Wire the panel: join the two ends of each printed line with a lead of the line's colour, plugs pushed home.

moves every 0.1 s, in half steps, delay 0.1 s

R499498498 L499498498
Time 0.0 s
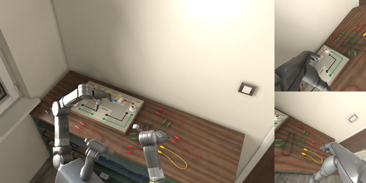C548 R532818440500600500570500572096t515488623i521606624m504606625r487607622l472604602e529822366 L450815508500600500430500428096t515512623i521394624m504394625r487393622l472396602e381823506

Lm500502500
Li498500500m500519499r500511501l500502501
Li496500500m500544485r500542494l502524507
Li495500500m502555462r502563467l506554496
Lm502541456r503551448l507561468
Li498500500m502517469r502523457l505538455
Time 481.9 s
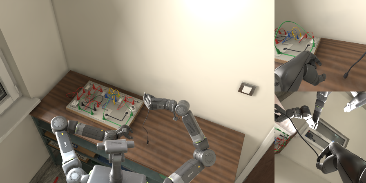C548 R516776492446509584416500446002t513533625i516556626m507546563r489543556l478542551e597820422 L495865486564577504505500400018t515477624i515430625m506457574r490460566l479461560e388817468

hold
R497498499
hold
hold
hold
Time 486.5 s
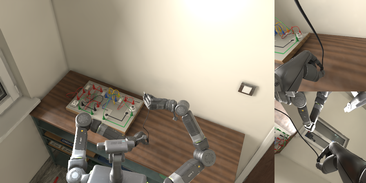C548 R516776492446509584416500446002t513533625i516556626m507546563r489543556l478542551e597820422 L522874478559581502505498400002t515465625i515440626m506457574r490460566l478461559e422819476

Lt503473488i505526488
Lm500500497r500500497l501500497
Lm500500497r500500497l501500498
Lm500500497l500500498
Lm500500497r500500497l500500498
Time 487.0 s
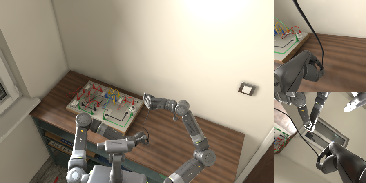C548 R516776492446509584416500446002t513533625i516556626m507546563r489543556l478542551e597820422 L522874478559581502505498400000t515463624i516441625m506456569r490460561l479461555e422819476

hold
R501498497496508497500 L497494499m500500497r500499497l500499498
R509496496490520494500 L494488501
R517496494485532492500 L492482502t504475489m500500497l500499498
R521496494482536491500 L489476501m500500497r499499498l500499499
R521500496480538492500e512454458 L487474502
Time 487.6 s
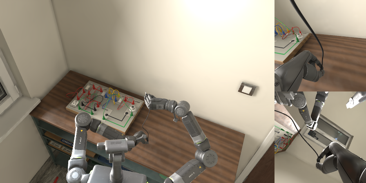C548 R519776492458517589409500458002t513533625i516556626m507546563r489543556l478542551e599814417 L521872478559581502505498400000t515463624i516441625m507456565r490459557l479460552e420818476

R520504499479538493500e508452462 L486470503
R519506502479536495500e503456470 L485470505500502500500m500499499r500498499l500499499
R519506502480536496500 L485464505500506500500
R517510503480536496500 L483464506500508500500
R515512504479538497500 L481458507500512500500
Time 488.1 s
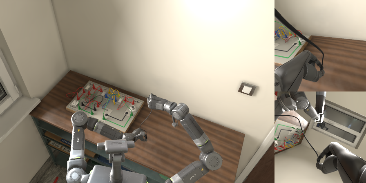C548 R526778492487533593401499487002t513533625i516556626m507546563r489543556l478542551e600804409 L518865480559581500503498400000t515463624i516441625m507455563r490457556l478458551e415814475

R513512504479538499500 L479458508500512500500e456478488
R514514506479538502500 L480456510502514499500e455476487
R513512507479538504500 L480456510502514499500
R513514507479536504500e481466498 L479456511500514500500
R511514508482536504500e479464499 L479456511499514498500
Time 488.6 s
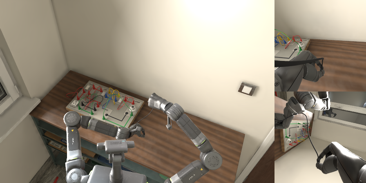C548 R531783494515549586402499518002t513533625i516556626m507546563r489543556l478542551e596797408 L514856482559581495493499400000t515463624i516441625m507455563r490457556l478458551e405809472

R511518508480538505500e480468501 L479456511499514498500
R509520509481538507500e478474509 L479458513502514499500
R508518512481536507500e476474510 L479456515502514499500
R509518513482536509500 L479458515502514499500
R508518512483536511500t503515496i503486495 L479458515499514498500
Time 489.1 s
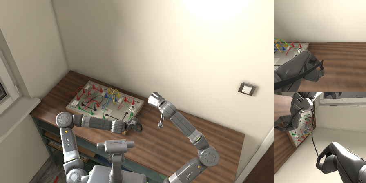C548 R534788496535563569411499546002t513533625i516556626m507546563r489543556l478542551e591790409 L509846485558581488481499402000t515463624i516441625m507455563r490457556l478458551e396807468

R508520512484536513500 L479458515500514500500
R510520511484536513500 L479460517500514500500
R509520513484538513500 L479460517502514499500
R509520513485538514500 L480460519501514497500
R506522513488536515500 L479462520499514498500
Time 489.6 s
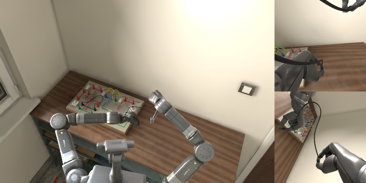C548 R537794499545576547429498571002t513534625i518556626m507546563r489543556l478542551e586786413 L504837489557580482470499405000t515463624i516441625m507455563r490457556l478458551e390807466

R508522512488536517500e478488513 L478462522500514500500
R511522513488536517500 L478464522500514500500
R511520513488536517500 L478464522502514499500
R508522512491536518500 L479468524502514499500
R508522512493536517500 L479470526502514499500t505475489
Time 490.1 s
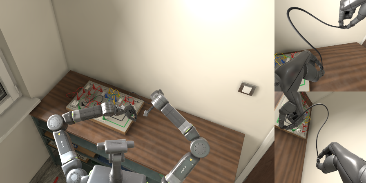C548 R539800501545586525454498589002t513534625i518556626m507546563r489543556l478542551e581784417 L499828495555580475459500409000t515463624i516441625m507455563r490457556l478458551e387809465

R509522513494538519500t505515495 L480472528500512500500
R511524513495538521500 L482472527499512498500
R508522512496536520500 L484474526499512498500e502502504
R510522511496536520500 L483478524500512500500
R506518508499528516500e491500509 L487484518500508500500
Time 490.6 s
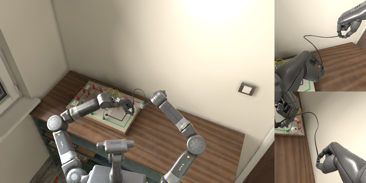C548 R541806504535593509483497599002t513534625i518556626m507546563r489543556l478542551e578785421 L495822502553579469450500414000t516463624i516442625m507455563r490457556l478458551e388810466

R504510504500516509500 L494490510
hold
R501496497500500500500
R500498496
hold
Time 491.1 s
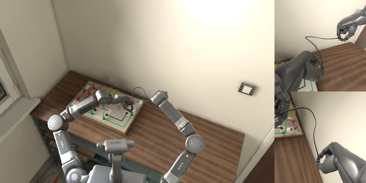C548 R542808505530595505493497600002t513534625i518556626m507546563r489543556l478542551e578785421 L493821504552579468447500415000t516463624i516442625m507455563r490457556l478458551e388810466

hold
hold
L501500497
hold
hold
L501498497
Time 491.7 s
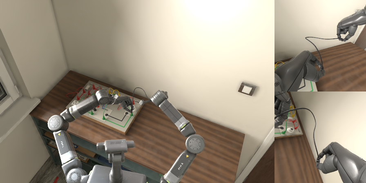C548 R542808505530595505493497600002t513534625i518556626m507546563r489543556l478542551e578785421 L494821504552579468448500415000t516463624i516442625m507455563r490457556l478458551e388811466

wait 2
B500505498
Rt505515495 B499513495
Lt502475489 B499524490
R490496498500500500500 B499534487
B499544483
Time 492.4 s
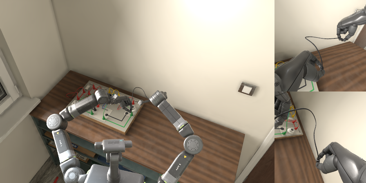C548 R537808505530595504496497600002t514534625i518556626m507546563r489543556l478542551e571785420 L489821504551580467446500416000t516463624i516441625m507455563r490457556l478458551e382811470

B498552480
B498558477
B499563476
B499566475
B499568473
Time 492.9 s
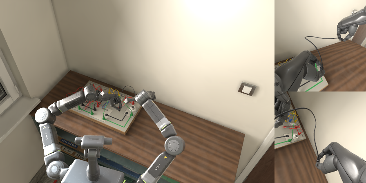C548 R518808505530595502503497600002t514534625i518556626m507546563r489543556l478542551e546785418 L470821509548579463439500421000t516463624i516441625m507455563r490457556l478458551e362811483

B498570472
B498569473
B498566474
B499563476
B499558477
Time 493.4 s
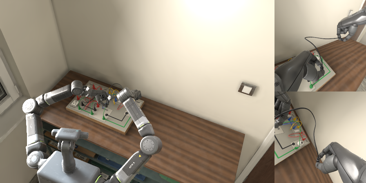C548 R497808508530595499513497599002t514534625i518556626m507546563r489543556l478542551e516785418 L449821516545579458432500427000t516463624i516441625m507455563r490457556l478458551e339811500

B499550480
B499541483
B499533487
B499524491
B499514495
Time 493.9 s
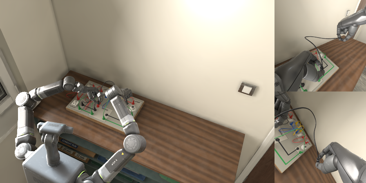C548 R485808510530595497518497598002t514534625i518556626m507546563r489543556l478542551e499785419 L438821521542579456428500431000t516463624i516441625m507455563r490457556l478458551e327810511

R503498496
hold
hold
hold
hold
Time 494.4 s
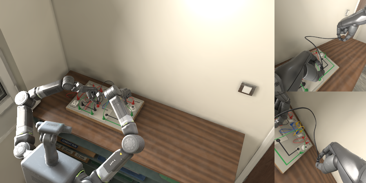C548 R485808510530595497519497598002t514534625i518556626m507546563r489543556l478542551e498785420 L438821521542579456428500431000t516463624i516441625m507455563r490457556l478458551e326811512

R498504514504514507500 L499500507500502500500
R503510528505528515500 L502502517500504500500
R505518538508536521500 L505504524500506500500
R505520536508536521500 L505504527500506500500
R503522532510538520500 L505504529502506499500
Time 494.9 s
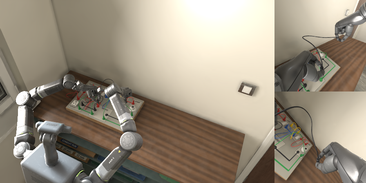C548 R485812517518598496538497592002t514534625i518556626m507546563r489543556l478542551e495787425 L438822525540579454425500433000t516463624i516441625m507455563r490457556l478458551e328812513

R502522530511538517500 L505506529502506499500
R502524530513538516500 L505508529501508497500
R503528528514536515500e488508521 L505510529499508498500
R502530526517536516500 L505512529500506500500
R503532523517536516500 L506512526500506500500
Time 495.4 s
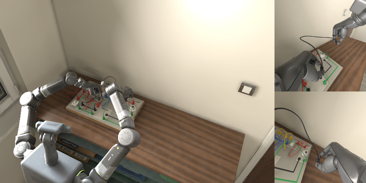C548 R485818524504600503565495576002t514534625i518556626m507546563r489543556l478542551e493789431 L439825533538579452422500438000t516463624i516441625m507455563r490457556l478458551e333816514

R502532521518538513500 L506514526502506499500
R503534519518538513500 L505514527502508499500
R500536518519536511500 L505516524
R501538515519536511500 L504518521500506500500
R500538513521536510500 L503518519500506500500
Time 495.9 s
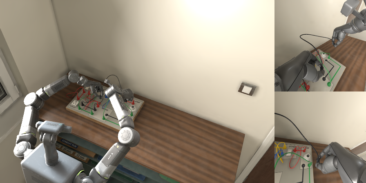C548 R485827530497598518585493552002t514534625i518556626m507546563r489543556l478542551e493792434 L441829539536579451419501442000t516463624i516441625m507455563r490457556l478458551e338819515

R498538510521536510500e495512516 L502520517500506500500
R498540510521536507500e493512517 L503520514500506500500
R499540507521538505500e492512515 L502520513501506497500
R498542505521538505500e493516517 L504518512501506497500
R498544505522538504500e488516521 L503520510500506500500
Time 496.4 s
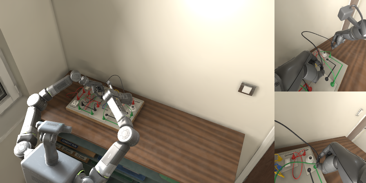C548 R485837534499594535597492523002t514534625i518556626m507546563r489543556l478542551e491795437 L441834543534579449416502446000t516463624i516441625m507455563r490457556l478458551e341822516

R498544505523536502500 L503520505
R497542504522536500500 L500520504500504500500
R496542502522536500500 L502518504
R494544501521538498500t505514496i501485494 L501518502502504499500
R497548499522538495500 L500518500
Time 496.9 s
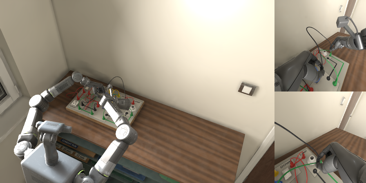C548 R485848536512586550599491491002t515534625i518556626m507546563r489543556l478542551e488800443 L442839545532579448414502449000t516463624i516441625m507455563r490457556l478458551e343825516

R497550499520534495500 L500516500e503504501
R498556501514522497500 L500514500
R500558500t500517495i501486495e498548523 L501512497
R501544497e505542515 L501508497
hold
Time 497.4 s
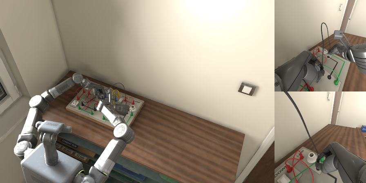C548 R485860536522581555596491475002t514533625i516556626m507546563r489543556l478542551e486809449 L442843545532579448413502450000t516463624i516441625m507455563r490457556l478458551e343826516

hold
hold
hold
hold
hold
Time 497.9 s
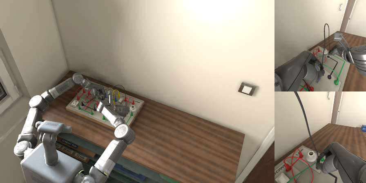C548 R485861536522581555596491475002t513534625i516556626m507546563r489543556l478542551e486809449 L442843545532579448414502450000t516463624i516441625m507455563r490457556l478458551e343826516

R503496496
L502496495
hold
hold
hold
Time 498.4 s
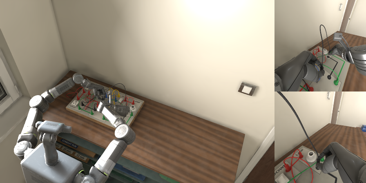C548 R485861536522581555596491475002t513534625i516556626m507546563r489543556l478542551e487809449 L442843545532579448414502450000t516463624i516441625m507455563r490457556l478458551e343826516

hold
hold
R503506496500500504500
R505514497499500507500
R505518497499500507500
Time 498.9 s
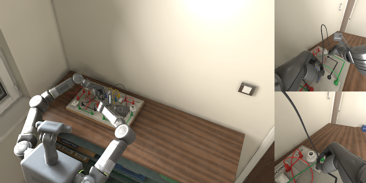C548 R485862536520581555596493475002t513534625i516556626m507546563r489543556l478542551e487810449 L442843545532579448414502450000t516463624i516441625m507455563r490457556l478458551e343826516

R504514498
R501508497 L499498498
R501502497
hold
hold
R502498499
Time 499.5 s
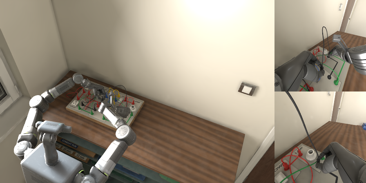C548 R486864536519582554597494475002t513534625i516556626m507546563r489543556l478542551e488811449 L442843545532579448414502450000t516463624i516441625m507455563r490457556l478458551e343826516

R502500499
R502502499
R501506497
R501508497
R501508497
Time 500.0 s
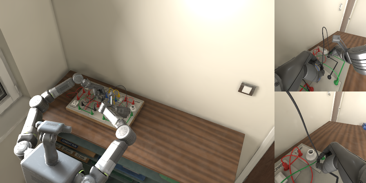C548 R486865536519582554597494475002t513534625i516556626m507546563r489543556l478542551e488812449 L442843545532579448414502450000t516463624i516441625m507455563r490457556l478458551e343826516

hold
hold
hold
R501512497500486500500
R503524496500474500500
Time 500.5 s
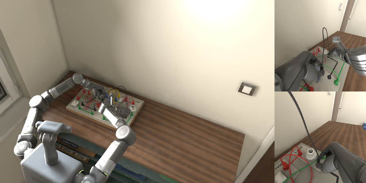C548 R486866537518581555597494477002t513534625i516556626m507546563r489543556l478542551e489812449 L442843545532579448414502450000t516463624i516441625m507455563r490457556l478458551e343826516

R500528496501488502500t503518494i503484493
R496522497499512503500t503521493i503481492
R494520501498532501500t503524492i504479491e464536536
R494516501498532501500t503527490i505476490e464536536
R497516499498508501500t503529488i505474488
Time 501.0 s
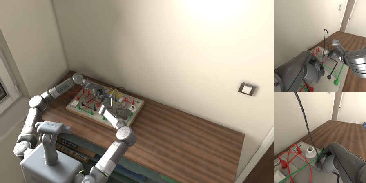C548 R486869536522581554595494469001t514534625i516556626m507546563r489543556l478542551e487817451 L442843545532579448414502450000t516463624i516441625m507455563r490457556l478458551e343826516

R501516497498484501500t504531486i506471485
R503516496498478501500t504530487
hold
hold
hold
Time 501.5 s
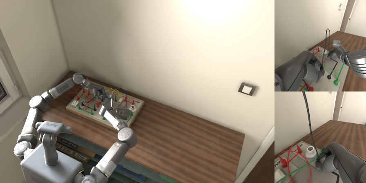C548 R486869536518581556597494477001t516534625i516555626m507546563r489543556l478542551e490817449 L442843545532579448414502450000t516463624i516441625m507455563r490457556l478458551e343827516

R499506498498500501500
R501498497t502524491i504478490
R501498497501500502500t500508498i501492498
Rt500499500i500501500
Ri500501500
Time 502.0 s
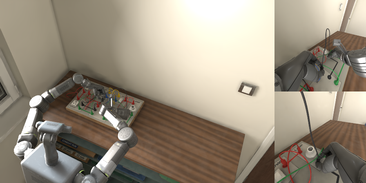C548 R486869536517581556597495477003t515533625i516556626m507546563r489543556l478542551e491817448 L442843545532579448414502450000t516463624i516441625m507455563r490457556l478458551e343827517

Rt501499500i500502500
Rt500499500i500502500
Rt500496499i499506499m500500502r500499501l500499501
Rt500496499m500498506r500499502l500500503
Rt500498499m500499504r500498506l500499504
Rt500501500m499499506r500499504l501498506
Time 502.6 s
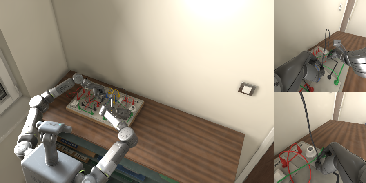C548 R486869536517581556597495477010t515528624i516562625m507544567r490542557l478542553e491817449 L442843545532579448414502450000t516463624i516441625m507455563r490457556l478458551e343826516

R501494497t500499500i500505501m499501504l501499503 L503500492
R500484491t500499500r500500502l501500502 L514510470499500498500
R498470483i499505501m500500502l500500502 L528526448
R496452475i499504500m500500502r500500502 L531550442501500497500
R494440474500500500500i500501500r500500502e504462485 L526568449500500496500
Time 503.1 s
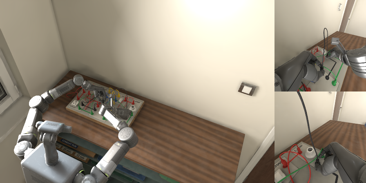C548 R485866535517581556597495477013t515528624i515567626m506544572r490541563l478540558e492814447 L445846539533579448414502450000t516463624i516441625m507455563r490457556l478458551e341829517

R491432478i500499500m500500502r500500502l501499501 L515576468e488538499
R486428480i500498500r500500502 L507568483501500497500
R476432474m500499501 L501542493
R470440466r500500501
R462452461
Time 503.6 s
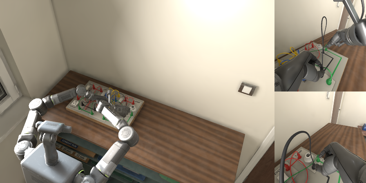C548 R482851529517581556597495477012t515528624i515566626m506544574r490541565l478539559e492805443 L448861534534578448414504450000t516463624i516441625m507455563r490457556l478458551e339836517

R464464460 L501496497
R475480472
R488492486
R498498496
hold
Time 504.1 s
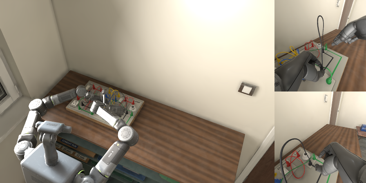C548 R476845523517581556597495477012t515528624i515566626m506543574r490540565l478539559e491802442 L448861534534578448414505450000t516463624i516441625m507455563r490457556l478458551e339836517

hold
hold
L501506497501500497500
L501514497
L501518497501500497500
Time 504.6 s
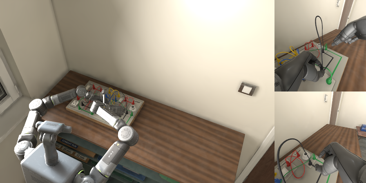C548 R476845523517581556597495477012t515528624i515566626m506543574r490540565l478539559e491802442 L448862534535578448414505450000t516463624i516441625m507455563r490457556l478458551e338837517

L499512498
L499506498
hold
hold
L500500496
L500504496
